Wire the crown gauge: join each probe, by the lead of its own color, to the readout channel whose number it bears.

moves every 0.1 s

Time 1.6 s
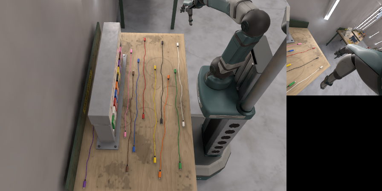C557 R561733535500600499467501594096t515488623i521606624m504606625e604654430

hold
Rm500498500
Ri498500500m500481499
Ri496500500m500456485
Ri495500500m501445462
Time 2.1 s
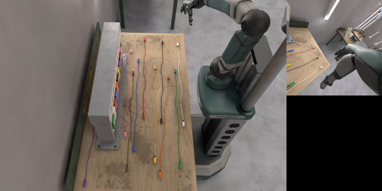C557 R561733535500600499467500594086t515488623i518605624m504572617e604654430

Rm502459456
Ri498500500m502482469
Rm501496487
Rm500499494
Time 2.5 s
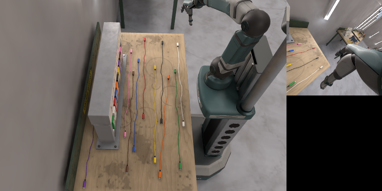C557 R561733535500600499467500594072t515488623i516605624m506544579e604654430

Rt500501500i499499500m500500495
R496505499501498499500t500511501i499489501
R489512496501494498500t500514501
R480522493502489497500t500514499i500486496
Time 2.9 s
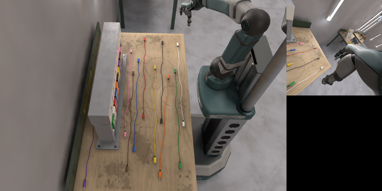C557 R560736535501600500463500593058t515497624i515596625m506544574e604654431

R471530491504485497500t500511493i500487489
R467535490505482496500t500513485i501486483
R465537489505482496500t500510485i501489487
R464538488505482496500t501511489i502490493
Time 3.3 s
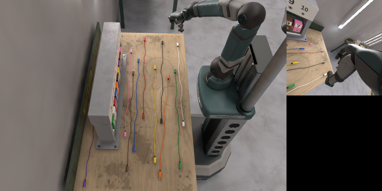C557 R546752531506599508439497579030t516515610i516576608m506544574e602653440

R463538487505482496500t501512495i501490499
R463538487505482496500i500495500
R462538487505482497500t500503499i500496500
R462539487506482497500
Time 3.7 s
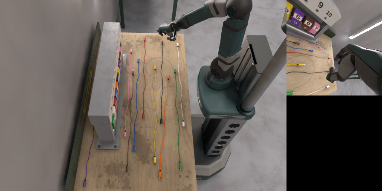C557 R531767526509598518420496560017t516524606i517569608m506544574e593653453

R462540486506482497500t500499500i500498500
R461541485507482497500t501502500
R461540486507482498500t500501499i500497499
R460540486507483498500t500506498i501493497m500500498
